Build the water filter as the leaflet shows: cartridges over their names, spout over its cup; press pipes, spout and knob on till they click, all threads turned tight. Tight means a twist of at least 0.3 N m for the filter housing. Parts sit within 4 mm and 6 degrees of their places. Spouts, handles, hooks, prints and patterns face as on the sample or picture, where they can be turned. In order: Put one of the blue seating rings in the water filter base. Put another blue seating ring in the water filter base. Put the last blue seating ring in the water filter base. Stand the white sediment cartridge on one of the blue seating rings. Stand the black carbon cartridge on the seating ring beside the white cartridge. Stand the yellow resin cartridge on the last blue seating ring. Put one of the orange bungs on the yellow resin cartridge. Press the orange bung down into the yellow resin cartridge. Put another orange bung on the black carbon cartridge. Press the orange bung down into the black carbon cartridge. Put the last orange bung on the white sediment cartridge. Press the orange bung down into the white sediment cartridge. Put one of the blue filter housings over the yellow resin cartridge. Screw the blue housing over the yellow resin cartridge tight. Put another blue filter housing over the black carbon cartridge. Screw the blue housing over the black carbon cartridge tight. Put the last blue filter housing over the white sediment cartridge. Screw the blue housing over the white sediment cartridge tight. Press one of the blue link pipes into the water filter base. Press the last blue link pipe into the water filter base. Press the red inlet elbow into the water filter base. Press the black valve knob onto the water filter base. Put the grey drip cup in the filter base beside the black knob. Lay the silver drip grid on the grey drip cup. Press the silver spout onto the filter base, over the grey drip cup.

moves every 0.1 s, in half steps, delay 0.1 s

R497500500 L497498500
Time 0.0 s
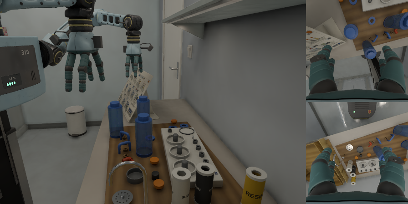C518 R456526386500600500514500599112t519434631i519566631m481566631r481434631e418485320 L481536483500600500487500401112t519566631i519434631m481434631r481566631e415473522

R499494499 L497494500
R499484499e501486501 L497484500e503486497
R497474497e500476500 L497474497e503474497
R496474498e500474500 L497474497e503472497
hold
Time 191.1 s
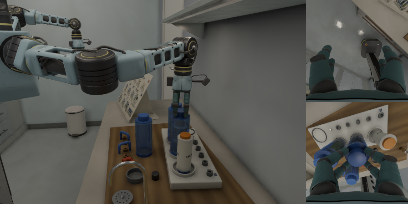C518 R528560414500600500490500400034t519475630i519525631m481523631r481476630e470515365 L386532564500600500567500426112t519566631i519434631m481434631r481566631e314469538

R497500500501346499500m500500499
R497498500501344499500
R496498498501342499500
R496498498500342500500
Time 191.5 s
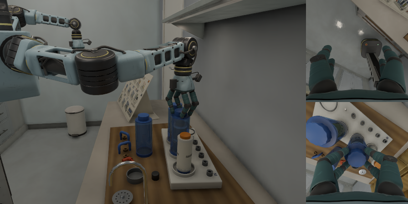C518 R528560414500600500568500426034t519475630i519525631m481523630r481476630e470515365 L386532564500600500567500426112t519566631i519434631m481434631r481566631e314469538

R499498499499344499500i500501500m500502501r500499500
R499498499499344499500t500499501m500503501e503496503
R499498499500344500500i500502500m500503501r500498501
R497498500500342500500t499498501r500498501
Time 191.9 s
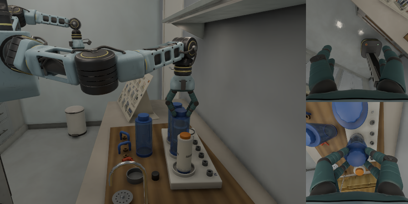C518 R528560414500600500600500503035t519474630i519526631m481525630r481475630e470515365 L386532564500600500567500426112t519566631i519434631m481434631r481566631e314469538

R497498500500342500500m500502500
R497498500500344500500
R497498500500344500500r500499500
R497498500500344500500
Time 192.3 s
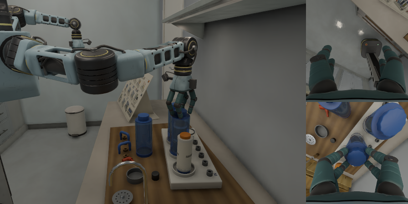C518 R528560414500600500563500578038t518473631i519527631m481527631r481473631e470515365 L386532564500600500567500426112t519566631i519434631m481434631r481566631e314469538

R497498500500344500500
R497500500500342500500e501494501
R497500500499342499500
R499498499499342499500
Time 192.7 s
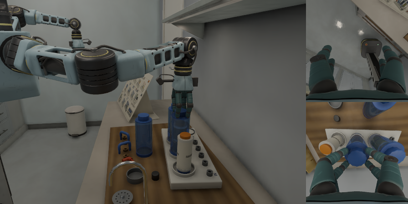C518 R528560414500600500482500598038t518473631i519527631m481527631r481473631e470515365 L386532564500600500567500426112t519566631i519434631m481434631r481566631e314469538

R497498500500344500500
R496498498500344500500
R497498500500344500500
R497498500500344500500
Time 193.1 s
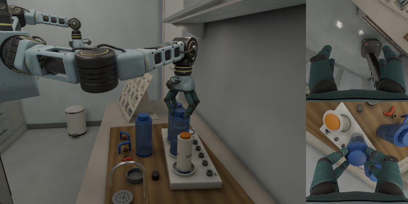C518 R528560414500600500414500551038t518473631i519527631m481527631r481473631e470514365 L386532564500600500567500426112t519566631i519434631m481434631r481566631e314469538

R499498499500344500500
R497498500501344499500
R497498500501372499500
R497498500501418499500
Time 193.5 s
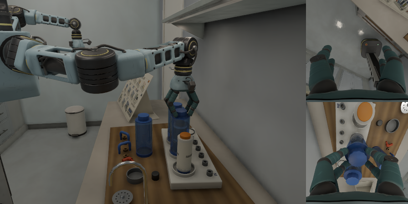C518 R528560414500600500405500468038t518473631i519527631m481527631r481473631e470515365 L386532564500600500567500426112t519566631i519434631m481434631r481566631e314469538

hold
hold
hold
hold
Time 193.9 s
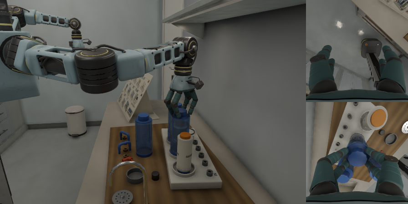C518 R528560414500600501416500445038t518473631i519527631m481527631r481473631e470515365 L386532564500600500567500426112t519566631i519434631m481434631r481566631e314469538

R497500497499504499500t500505500i500496500m500494500r500505500
R497498497499510499500m500491500
R497498497500520500500t500505500i500496500m500496500
R497498500500530500500t500505500i500496500m500501500r500505500
R497500500500554500500t500505500i500496500r500505500
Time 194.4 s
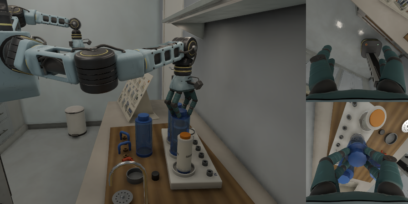C518 R528560413500600500414500449030t518477631i519524631m481523631r481477631e470515365 L386532564500600500567500426112t519566631i519434631m481434631r481566631e314469538

R497500500500578500500i500496500r500499500
R499500499500606500500t500503499i500497499m500495499r500503499e501496501
R497500500500628500500t500507497i500489496m500487497r500510496
R497500500500644500500t500512495i500482493m500481494r500519493
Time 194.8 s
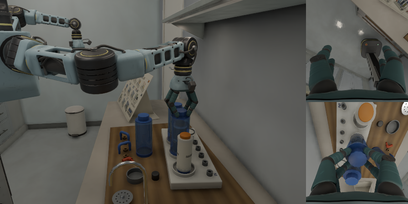C518 R528560414500600500401500484025t518480631i519522631m481524631r481478631e470515365 L386532564500600500567500426112t519566631i519434631m481434631r481566631e314469538

R497500500500650500500t500512495i500481493m500481494r500519493
R497498500500652500500
R499498501500654500500r500517494
R499498501500654500500
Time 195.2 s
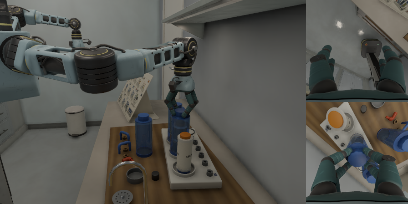C518 R528560413500600500419500559022t518482630i519520630m481522630r481481630e470515365 L386532564500600500567500426112t519566631i519434631m481434631r481566631e314469538

R500498500500654500500
R500498500500654500500
R500498500500654500500e501496501
R500498500501654499500
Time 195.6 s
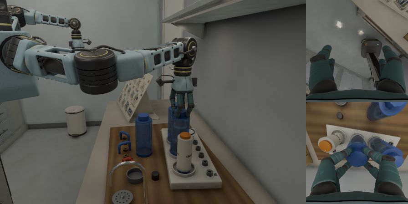C518 R528560413500600500490500599022t519482630i519520630m481521630r481481630e470515365 L386532564500600500567500426112t519566631i519434631m481434631r481566631e314469538

R501498499501654499500
R501498499501654499500
R501498499500654500500
R501498499500652500500
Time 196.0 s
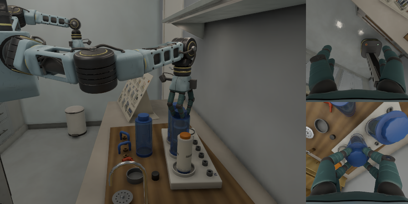C518 R528560414500600500567500574022t519482630i519520630m481521630r481481630e470515365 L386532564500600500567500426112t519566631i519434631m481434631r481566631e314469538

R501498499500652500500
R501498499501654499500
R500498497501654499500
R500498497501654499500
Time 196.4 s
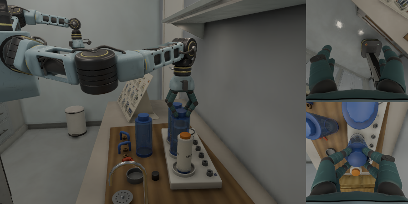C518 R528560414500600500600500500022t519481630i519519630m481521630r481480631e470515365 L386532564500600500567500426112t519566631i519434631m481434631r481566631e314469538

R500498497500654500500e501494501
R500498497500654500500
R500498497500654500500
R499498496501654499500
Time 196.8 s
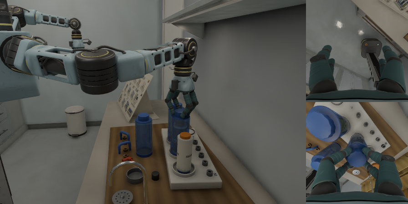C518 R528560414500600500566500425022t519482630i519519630m481521630r481480631e470515365 L386532564500600500567500426112t519566631i519434631m481434631r481566631e314469538

R499498496501654499500
R497498497500654500500
R499498499500644500500t500508498i500487496m500487496r500514496
R499498499500600500500t500503500i500496499m500496499r500505499
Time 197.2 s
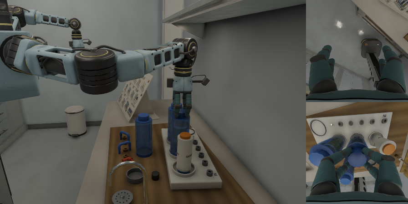C518 R528560414500600500488500401022t519482630i519519630m481521630r481480631e470515365 L386533564500600500567500426112t519566631i519434631m481434631r481566631e314469538

R499498499499546499500t500499500i500501500m500501500r500499500
R499498499499488499500t500497500i500503500m500503500r500497500
R499498499500444500500t500495500i500505500m500505500r500495500
R499500499500404500500t500493500i500506500m500506500r500494500
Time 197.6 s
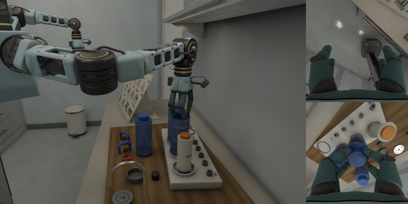C518 R528560414500600500451500413026t519480631i519522631m481523631r481478631e470516365 L386532564500600500567500426112t519566631i519434631m481434631r481566631e314469538

R499500499500374500500m500506500r500495500
R496500498500356500500m500502500r500497500
R496498498500348500500r500499500
R496498498500344500500m500499500
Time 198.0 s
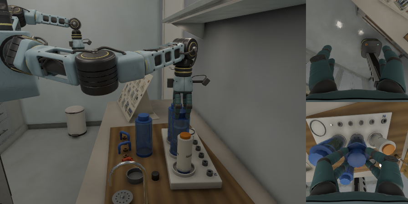C518 R529561413500600500509500400038t519473631i519527631m481529631r481473631e470516365 L386532564500600500567500426112t519566631i519434631m481434631r481566631e314469538

R497498500501344499500e499496499
R497498500501344499500
R499498499501344499500
R499498499500342500500
